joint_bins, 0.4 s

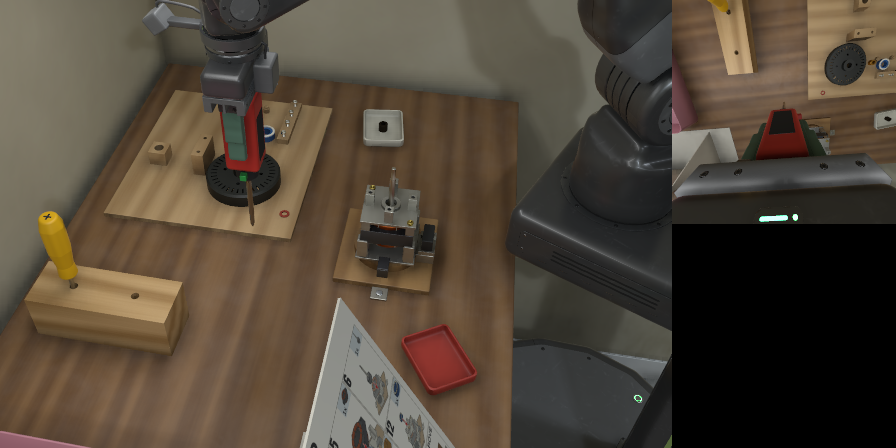R joints -52 35 77 0 68 27, 429 374 1065, 0 -1 -100, 44 -90 1, 42. Torso joints 508. Camera -86 896 1633, 42 -58 -70, -81 -59 1

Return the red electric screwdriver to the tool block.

121 168 62 129 153 137 78 128
